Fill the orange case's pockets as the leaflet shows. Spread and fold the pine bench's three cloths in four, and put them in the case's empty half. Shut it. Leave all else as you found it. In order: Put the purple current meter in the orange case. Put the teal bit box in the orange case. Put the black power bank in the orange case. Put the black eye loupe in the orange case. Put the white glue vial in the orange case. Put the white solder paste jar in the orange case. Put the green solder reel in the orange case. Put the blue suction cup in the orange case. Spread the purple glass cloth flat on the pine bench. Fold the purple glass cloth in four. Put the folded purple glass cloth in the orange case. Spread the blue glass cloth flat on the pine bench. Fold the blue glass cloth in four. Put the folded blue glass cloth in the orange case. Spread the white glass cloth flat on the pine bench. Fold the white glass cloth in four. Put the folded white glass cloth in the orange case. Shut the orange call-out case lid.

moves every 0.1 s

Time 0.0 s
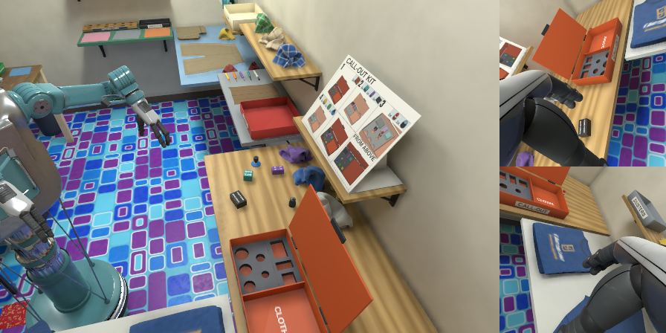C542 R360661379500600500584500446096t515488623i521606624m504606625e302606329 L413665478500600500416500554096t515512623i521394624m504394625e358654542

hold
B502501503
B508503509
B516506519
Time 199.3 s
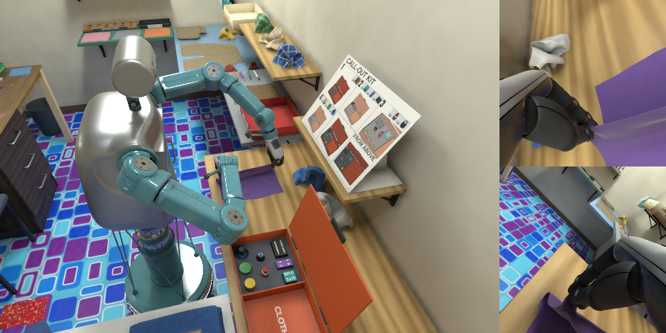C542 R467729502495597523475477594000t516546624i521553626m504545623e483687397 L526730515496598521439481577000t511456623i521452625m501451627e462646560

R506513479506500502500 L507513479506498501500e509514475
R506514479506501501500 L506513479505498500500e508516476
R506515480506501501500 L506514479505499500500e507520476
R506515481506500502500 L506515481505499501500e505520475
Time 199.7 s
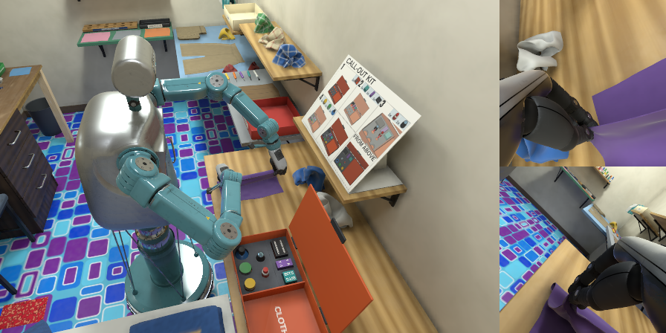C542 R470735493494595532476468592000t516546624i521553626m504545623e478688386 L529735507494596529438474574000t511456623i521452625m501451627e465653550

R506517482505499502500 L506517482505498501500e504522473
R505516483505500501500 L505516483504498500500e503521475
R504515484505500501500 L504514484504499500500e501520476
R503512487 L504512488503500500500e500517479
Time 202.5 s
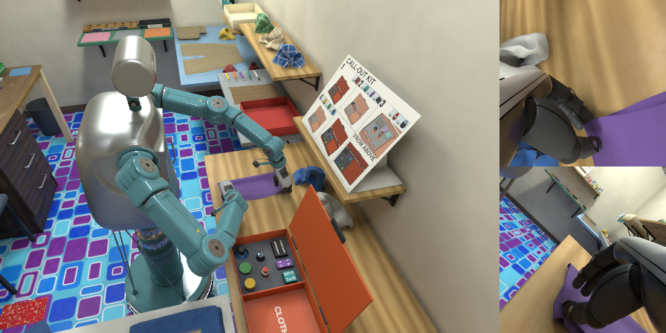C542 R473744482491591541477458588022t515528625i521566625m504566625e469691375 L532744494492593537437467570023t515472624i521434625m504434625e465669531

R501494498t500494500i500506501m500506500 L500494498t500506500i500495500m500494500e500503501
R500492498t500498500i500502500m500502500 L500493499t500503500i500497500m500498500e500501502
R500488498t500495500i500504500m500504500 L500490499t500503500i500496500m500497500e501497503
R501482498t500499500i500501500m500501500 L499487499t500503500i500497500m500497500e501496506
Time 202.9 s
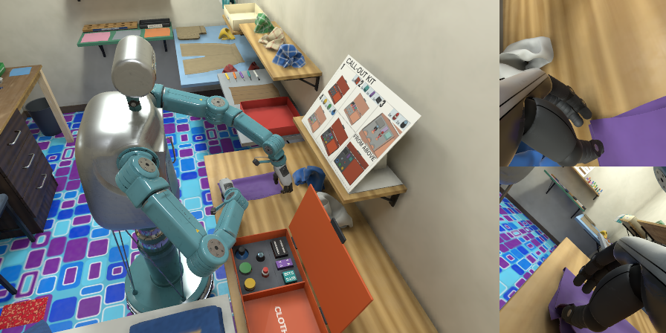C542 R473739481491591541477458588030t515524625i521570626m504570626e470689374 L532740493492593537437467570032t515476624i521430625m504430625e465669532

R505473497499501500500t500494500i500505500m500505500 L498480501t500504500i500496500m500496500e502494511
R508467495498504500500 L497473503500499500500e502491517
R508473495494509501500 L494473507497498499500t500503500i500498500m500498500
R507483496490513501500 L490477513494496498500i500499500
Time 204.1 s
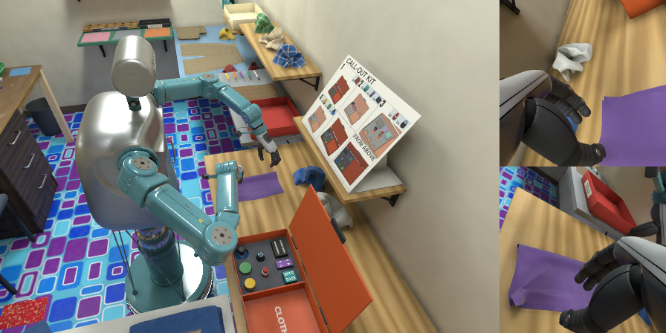C542 R485720474500600506531494595040t515519625i521574626m504574626e477676375 L518721512499600505422496562040t515481624i521426625m504426625e452664577

R507495497493509501500 L491495513494497499500
R504497498496506500500 L494497508496498499500
R502498499 L497499504
hold
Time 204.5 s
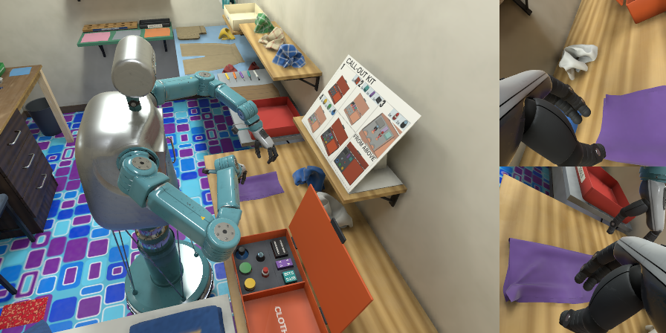C542 R487719473500600501538499592040t515519625i521574626m504574626e479675377 L516719515500600500420500560040t515481624i521426625m504426625e447664583

R500500500
hold
hold
R498502501500502500500 L494501499500499500500
R495505502500504500500t500501500 L487504497500497500500
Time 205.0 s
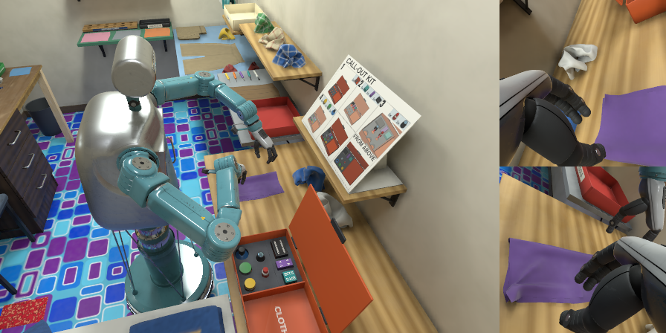C542 R486720473500600501540499592040t515519625i521574626m504574626e479676377 L514720515500600500420500559040t515481624i521426625m504426625e447665583

R491509503501508499500 L476508495500494499500
R488512504501511499500i500499500m500499500 L466510493499492498500
R486514505502513499500 L459512492499491498500t501496500i500503500m500501500
R485514506502514498500t500501500e497519512 L457513491499490498500t500499500i500501500
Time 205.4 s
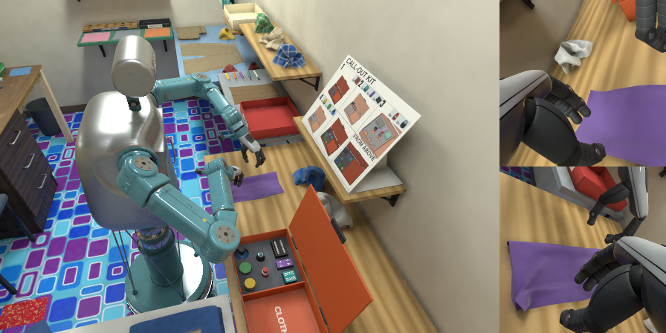C542 R481725475502600503554497584038t515520625i521573626m504573626e478682380 L500724512503600499413503550038t515479624i521427625m504426625e442669587

R486515506502514498500 L457513491499490498500t500497500i500502500
R487515506502514498500i500499500m500499500 L458512491499490498500t500500501i500499500m500501500
R487515505502514499500 L458513491499490499500e490519501
R488515505502513499500 L458513491499490499500t500501500i500499500m500499500e492521498
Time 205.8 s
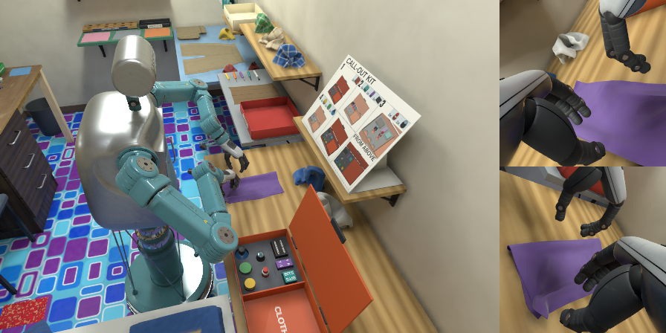C542 R476731477505600505570493571037t515521625i521572626m504573625e476691386 L482729509506600498407506536037t515479625i521427625m504427625e436677589

R490515504501510499500 L460515491499490498500i500501500m500501500e492525495
R492515504500506499500 L464518491499491498500i500501500e491527492
R494515503500503499500 L474518493499494499500m500501500
R496516503 L485517495
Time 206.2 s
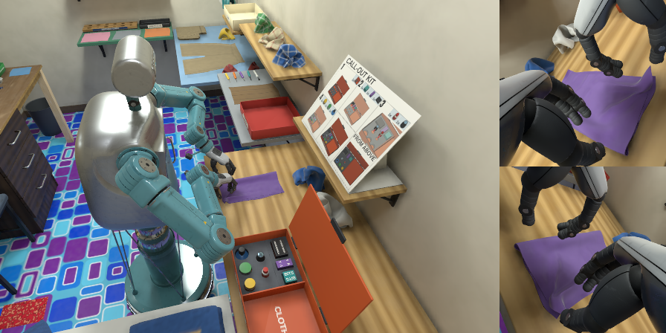C542 R473737479506600505575492565036t515521625i521572626m504572625e473698390 L469736505508600497404509526037t515479624i521428625m504428625e432687587

R497517503 L492518496
R498517503 L495518496
R499515502 L496517497
R499513502 L497514498
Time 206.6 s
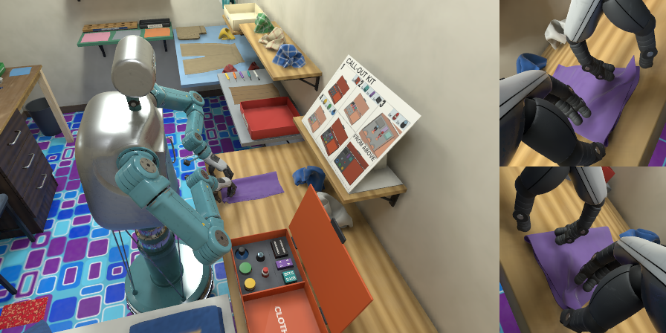C542 R472744480506600505575492565036t515521625i521572626m504572625e470701390 L467743504508600498404509526037t515479624i521428625m504428625e430692585

R499509501 L499510499
R499505501 L499507499
hold
R500501500
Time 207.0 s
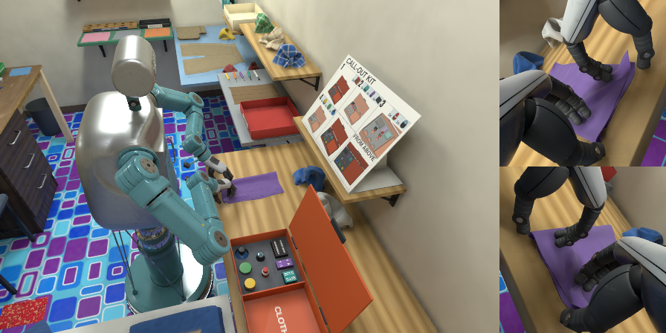C542 R472746480506600505575492565036t515521625i521572626m504572625e469702390 L467746504508600497404509526037t515479624i521428625m504428625e429693584

hold
hold
hold
L500501500
R500501500 L500502500
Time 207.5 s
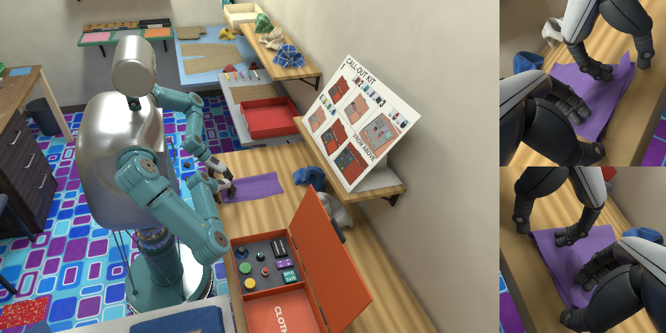C542 R472746480506600505575492565036t515521625i521572626m504572625e469702390 L467746504508600498404509526037t515479624i521428625m504428625e429693584

R500503500 L500503500
R500503500 L500503500
R500503500t500502500i500498500m500499500 Lt500499500
R501503500t501507499i500495499m500497499 L500501500t501494500i500503500m500502500
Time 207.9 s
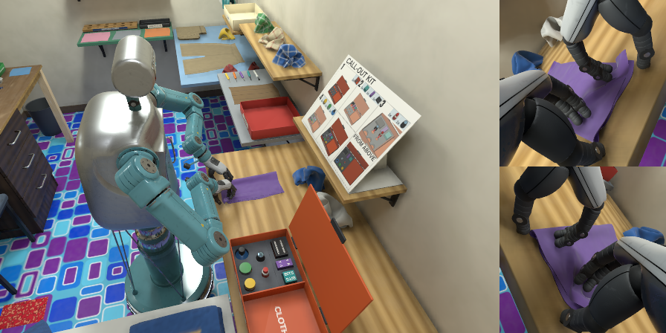C542 R472747480506600505575492565036t515521625i521571626m504572625e469703390 L467747504508600498404509526036t515479624i521428625m504428625e429694584

R501504500t501512498i500492499m500496499 Lt500498500i500502500
R501503500t501515497i500492498m500495499 Lt500496500i500503500
Rt501511498 L501501500t500491498i500506499m500504499
Rt500493502i500505501m500501501 L501502500t501488497i500508498m500504499
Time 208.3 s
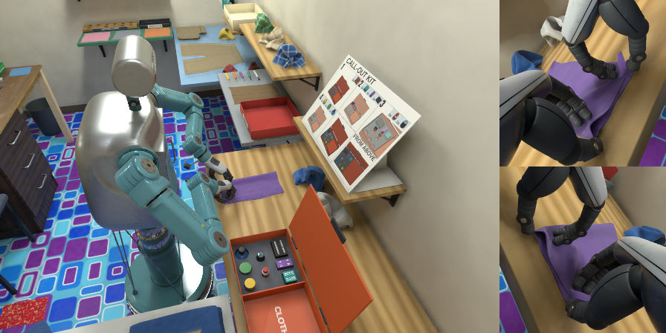C542 R472748480506600505575492565016t516534622i521563624m504567624e469703390 L467747504508600498404509526024t515471623i521433625m504431625e429694584

Rt499488503 L500502500t501492498i500505499
R500502500t499486503m500503501 L500502500t500499500i500501500m500502500
Rt499488501 L500503500t499503502i500498501
Rt499488501 L500503500t499504502m500500501
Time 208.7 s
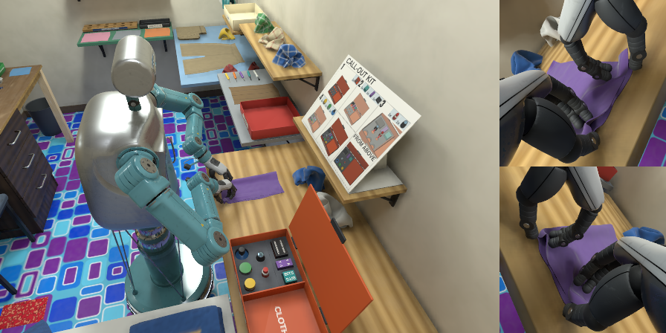C542 R473747481507600506575491565028t515527624i521569625m504570626e469703390 L467748504508600497404509526016t516466623i521436624m504434624e428694584

R499503499t499488501 Lm500500501
Rt499489501 Lt500505501
Rt500498501i500499500m500499500 L500503500m500501500
Rt501506499i500496499m500497499 Lt500506501i500499500m499500500
Rt501513497i500492498m500495498 L500502500t500507502i500498501m500499500
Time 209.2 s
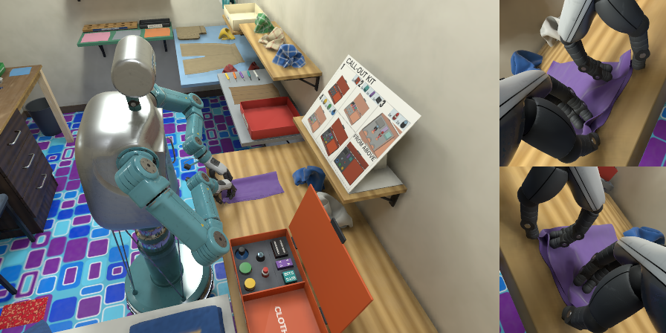C542 R472747480506600505575492565028t515525624i521568625m504569625e469703390 L467748503508600497404509526017t515467623i521435625m504434625e429694584

Rt502517496i500490497m500494498
Rt501513497 Lt500508502
Rt500501500i500499500m500499500 L499503501t500509502
Rt499496502i500502502m500500501 Lt499509502
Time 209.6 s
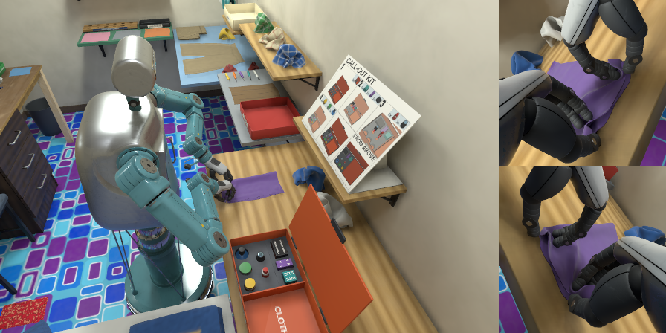C542 R472748480506600505575492565007t516539621i521559623m504564624e469703390 L467747503509600497404509526020t516468623i521433626m504433625e429694584

R500501500t499494502i500503502 Lt499510502
R500503500t499495502 Lt499511502
Lt499512502
Rt500495502 L498503501t499512502
R500503500t500494502i500502501m500500501 Lt499512502
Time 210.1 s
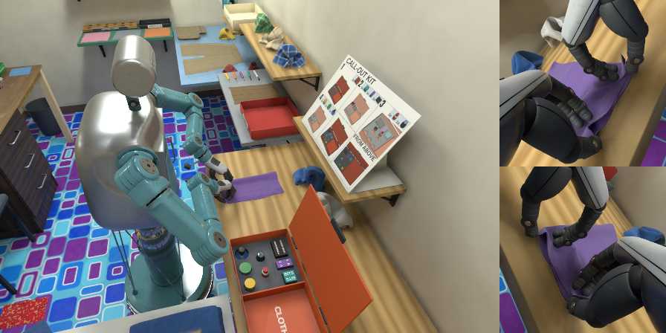C542 R472748481507600506575491565011t516536622i521562624m504564624e469703390 L467747503509600497404509526024t515472624i521433626m504433625e429694584

Lt500502501i500502500
Lt500495499i500505499m500502500
R499503499t500493502i500501500m500501500 L498503501t501489497i500508498m500503499
Lt501489497i500507498m500504499
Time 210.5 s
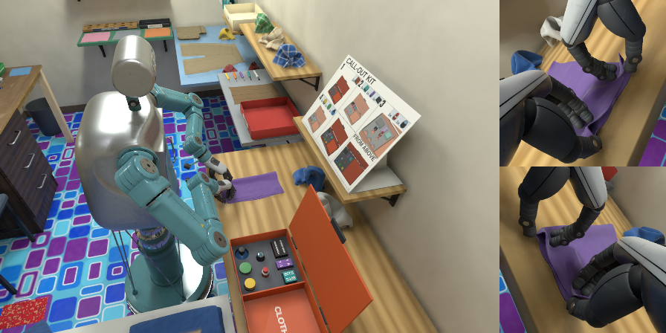C542 R472748481507600506575491565013t515536623i521563625m504563625e469703390 L467747504508600497404508526018t516469624i521438625m504434625e429694584

R499502499t500496501i500499500m500500501 Lt501485495i499508497m500505498
R499503499t500501500i500496499m500498500 Lt501487495i499508497m500505498
Rt501506499i500492498m500496499 L500501500t500491497m500504499
Rt501508498i500492498 Lt500495499i500504499
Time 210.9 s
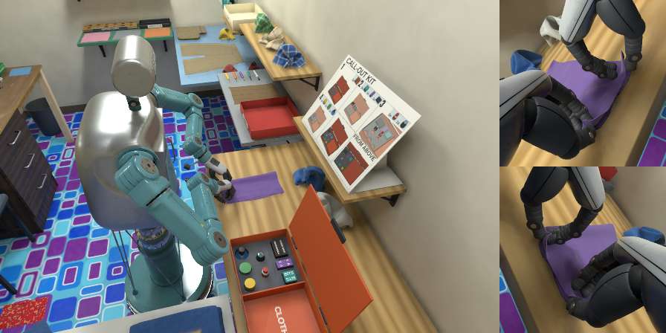C542 R472748480507600505575491565010t515536623i521560624m504562625e469703390 L467748504508600497404509526001t516457620i520443623m504440623e428694584

Rm500497499 L501502500t500496499
Rt500502500i500498500 L501503500t500498500i500504500
Rt500499500i500501500 Lt500500501i500502500m500501500
Rt500497501i500501501m500500501 Lt500502501i500500501m500500501
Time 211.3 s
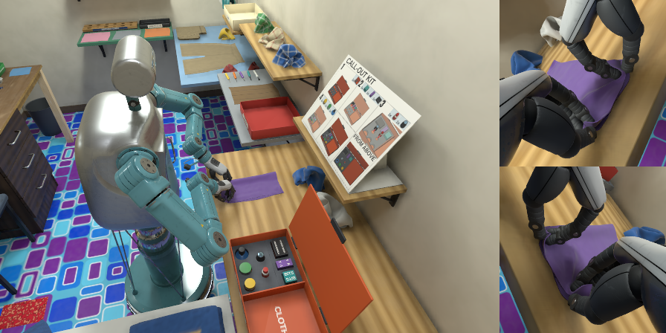C542 R472748481507600506575491565003t516540622i521557624m504560624e469703390 L467748504509600497404509526001t516459622i521445623m504441623e428694584

Rt499496501i500502501 Lt500503501i500499501
R500503500t499496502i500502501 L500502500t500504501i500498501m500499501
Rt500500501i499500500m500499500 Lt500499500i500500501m500500501
R500503499t500504499i500497499m500498499 L500503500i500501500m500501500
Rt501510497i500493498m500496499 Lt501492497i500504498m500503499
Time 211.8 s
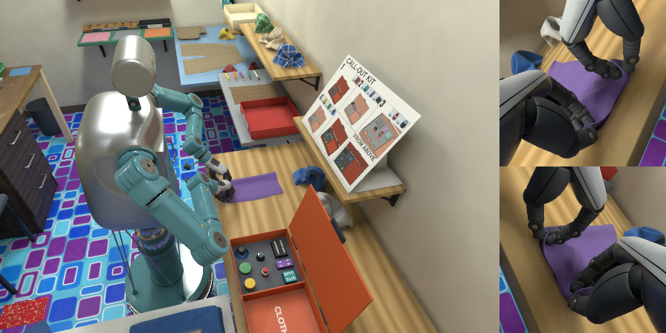C542 R472748480507600505575491565002t516540622i521556624m504559624e469703390 L467748504509600497404509526002t516460622i520445624m504441624e428694584

Rt502515494i500490496m500494498 Lt502485494i500509496m500505498
Rt502518492i499487495m500493498 L499502500t502481492i500512495m500506498
Rt502519491i499486494m500493497 L499502500t502481492m500506498
Rt502519491 Lt502480492i499513495
Rt503520491i499486494m501495498 L500503500t502480491i498514494m500506497
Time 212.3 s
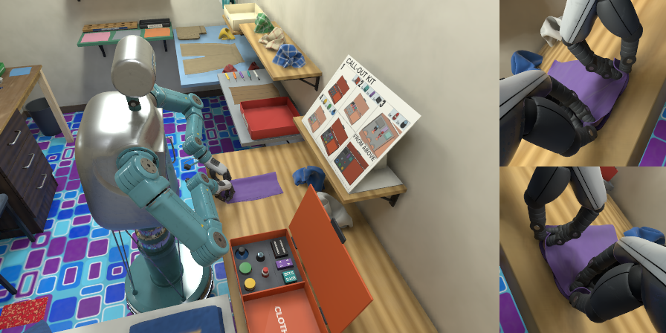C542 R472748481507600506575491565000t516544621i522555624m504555623e469703390 L467748503509600497404509526000t516458622i522445624m504444624e428694584

Lt502479490
Ri498485494 Li498515493m500507497
Rm500494498 L500503501i499515494
Rt503519491
Rt504520491i500484493m500493498
Ri500484493 Li499516493
Lt502478490
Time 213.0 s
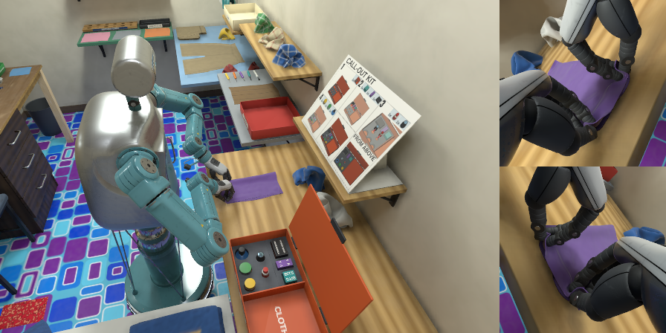C542 R472748481507600506575491565000t516544622i523554624m504554624e469703390 L467748503509600497404509526000t516458622i522446624m503445623e428694584

Rt503521490 Lm501506498
Ri498484493m500493497
Ri498484493
R500501499 L499501500m501507497
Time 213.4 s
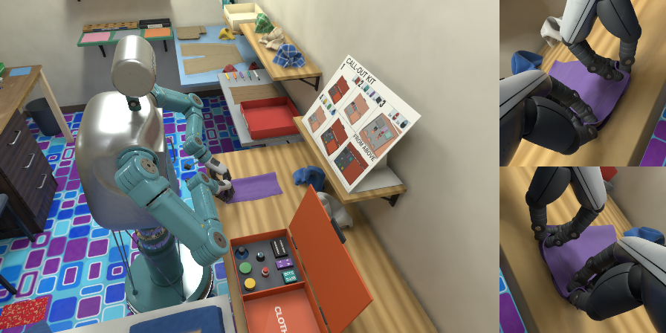C542 R472748481507600506575491565000t516544622i524553624m504553623e469703390 L467748503509600497404509526000t517457622i524447624m504445624e428694584

R500498500 L499498500t502478489
R500492500 L500493500
R501487500 L501487501m500507497
R503484500 L502484501
